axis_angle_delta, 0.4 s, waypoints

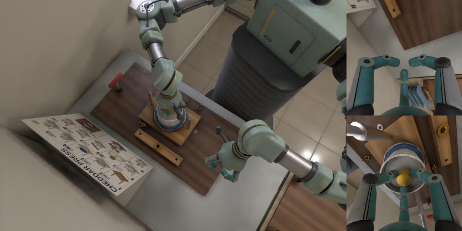R 489 -118 126, 0 1 -100, 74 -67 0, 29, tips 0 -23 146, 19 11 146, -20 10 147. L 510 179 201, 32 -3 -95, -90 -32 -30, 22, tips 0 19 132, 16 -9 132, -16 -9 132. Base. Camera 705 174 1031, -22 -27 -94, -78 63 0

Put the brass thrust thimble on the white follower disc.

right position: 0.0 0.0 0.0; gripper: 3.4; thumb: 0.0 -0.4 0.0; index: 0.2 0.1 0.0; middle: -0.3 0.1 0.0
left position: 0.0 0.0 0.0; gripper: 2.2; thumb: 0.0 0.0 0.0; index: 0.0 0.0 0.0; middle: 0.0 0.0 0.0
base: 0.0 0.0 0.0
